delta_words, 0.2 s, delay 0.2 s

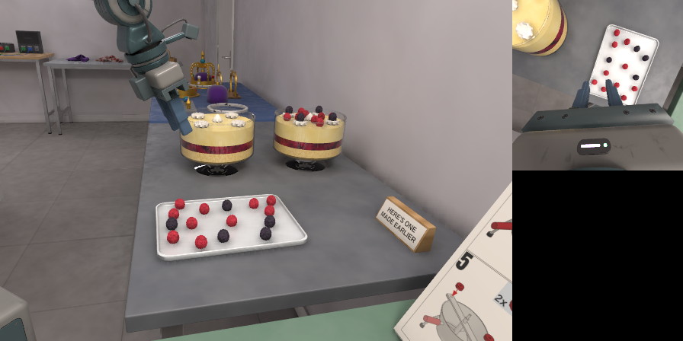R -136 171 652, 31 92 25, 63 1 -78, 30. Base. Camera 360, 2 37 93, 100 -4 0

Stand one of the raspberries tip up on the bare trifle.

R right 32 down 97 near 2 cw 4
